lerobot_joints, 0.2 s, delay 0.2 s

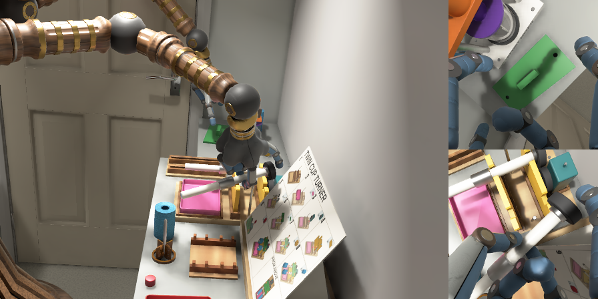R joints -43 91 99 92 -69 -94 19, 779 -129 168, 13 40 -91, 39 -86 -33, 14, tips 0 -15 178, 109 0 179, 0 19 179, 26 0 113. L joints 60 113 -133 97 -73 27 -75, 730 514 98, 34 -6 -94, -16 -99 0, 192, tips 0 107 179, 72 0 179, 0 -104 179, 26 0 114. Torso joints 362. Base. Camera 627 -1335 826, 7 90 -43, 100 -3 9
{"right_j1.pos": -42.7, "right_j2.pos": 91.2, "right_j3.pos": 99.0, "right_j4.pos": 91.5, "right_j5.pos": -69.3, "right_j6.pos": -94.2, "right_j7.pos": 18.6, "right_grip.pos": 7, "right_thumb_x.pos": 0.0, "right_thumb_y.pos": -15.3, "right_thumb_z.pos": 177.6, "right_index_x.pos": 109.5, "right_index_y.pos": 0.0, "right_index_z.pos": 179.0, "right_middle_x.pos": -0.1, "right_middle_y.pos": 18.6, "right_middle_z.pos": 179.1, "right_ring_x.pos": 25.7, "right_ring_y.pos": 0.0, "right_ring_z.pos": 113.2, "left_j1.pos": 60.1, "left_j2.pos": 112.6, "left_j3.pos": -133.3, "left_j4.pos": 97.5, "left_j5.pos": -73.4, "left_j6.pos": 27.5, "left_j7.pos": -74.7, "left_grip.pos": 98, "left_thumb_x.pos": 0.0, "left_thumb_y.pos": 107.2, "left_thumb_z.pos": 178.8, "left_index_x.pos": 72.1, "left_index_y.pos": 0.0, "left_index_z.pos": 179.1, "left_middle_x.pos": -0.2, "left_middle_y.pos": -104.4, "left_middle_z.pos": 179.4, "left_ring_x.pos": 25.8, "left_ring_y.pos": 0.0, "left_ring_z.pos": 113.7, "t1.pos": 361.8, "forward.pos": 0.0, "left.pos": 0.0, "turn_left.pos": 0.0}

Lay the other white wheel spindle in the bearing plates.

{"right_j1.pos": -40.2, "right_j2.pos": 93.8, "right_j3.pos": 104.5, "right_j4.pos": 86.8, "right_j5.pos": -68.9, "right_j6.pos": -94.8, "right_j7.pos": 34.3, "right_grip.pos": 0, "right_thumb_x.pos": 0.0, "right_thumb_y.pos": -5.8, "right_thumb_z.pos": 172.5, "right_index_x.pos": 109.4, "right_index_y.pos": 0.0, "right_index_z.pos": 179.0, "right_middle_x.pos": 0.1, "right_middle_y.pos": 4.3, "right_middle_z.pos": 171.4, "right_ring_x.pos": 25.6, "right_ring_y.pos": 0.0, "right_ring_z.pos": 113.1, "left_j1.pos": 60.1, "left_j2.pos": 112.6, "left_j3.pos": -133.2, "left_j4.pos": 97.5, "left_j5.pos": -73.3, "left_j6.pos": 27.5, "left_j7.pos": -74.7, "left_grip.pos": 98, "left_thumb_x.pos": 0.0, "left_thumb_y.pos": 107.9, "left_thumb_z.pos": 178.7, "left_index_x.pos": 72.9, "left_index_y.pos": 0.0, "left_index_z.pos": 179.5, "left_middle_x.pos": -0.2, "left_middle_y.pos": -104.4, "left_middle_z.pos": 179.3, "left_ring_x.pos": 25.9, "left_ring_y.pos": 0.0, "left_ring_z.pos": 113.8, "t1.pos": 361.4, "forward.pos": 0.0, "left.pos": 0.3, "turn_left.pos": 0.0}
